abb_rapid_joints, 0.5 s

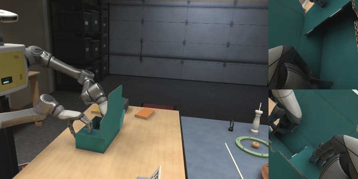R joints 51 50 -76 117 1 -63 82, 653 -110 83, 37 4 -93, 89 26 36, 65, tips 12 10 134, 26 90 136, 6 93 135, -12 93 131. L joints 56 35 -66 93 32 -57 19, 742 68 47, 29 24 -92, -65 76 -1, 0, tips 18 -43 122, 20 -56 124, 7 -49 68, -11 -46 60. Torso joints 703. Base. Camera 1142 -935 601, -25 93 -29, 96 27 4
T_ROB_R: MoveAbsJ [50.7,50.3,-75.6,117.1,0.9,-63.4,81.6], vmax, fine, tool0;
T_ROB_R: g_MoveTo 65.0;
T_ROB_R: Set_thumb [11.9,10.0,133.9];
T_ROB_R: Set_index [26.2,89.7,135.5];
T_ROB_R: Set_middle [6.1,92.7,134.7];
T_ROB_R: Set_ring [-11.5,92.8,131.0];
T_ROB_L: MoveAbsJ [56.4,34.7,-66.0,92.9,31.9,-57.1,19.5], vmax, fine, tool0;
T_ROB_L: g_MoveTo 0.0;
T_ROB_L: Set_thumb [18.4,-42.6,121.6];
T_ROB_L: Set_index [19.6,-55.7,123.7];
T_ROB_L: Set_middle [7.3,-48.6,67.6];
T_ROB_L: Set_ring [-10.9,-46.3,60.0];
Set_torso [703.0];
Set_base [0.0,0.0,0.0];

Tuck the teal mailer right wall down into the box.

T_ROB_R: MoveAbsJ [63.4,48.3,-82.2,112.3,29.3,-61.0,67.4], vmax, fine, tool0;
T_ROB_R: Set_thumb [12.1,9.7,133.9];
T_ROB_R: Set_index [25.2,91.0,135.6];
T_ROB_R: Set_middle [6.5,91.7,135.0];
T_ROB_R: Set_ring [-11.5,92.6,131.0];
T_ROB_L: MoveAbsJ [56.1,34.3,-66.2,92.2,31.9,-56.6,19.3], vmax, fine, tool0;
T_ROB_L: g_MoveTo 0.5;
T_ROB_L: Set_thumb [20.4,-71.5,106.6];
T_ROB_L: Set_index [26.6,-27.7,99.8];
T_ROB_L: Set_middle [7.2,-48.4,68.1];
T_ROB_L: Set_ring [-10.9,-45.5,60.6];
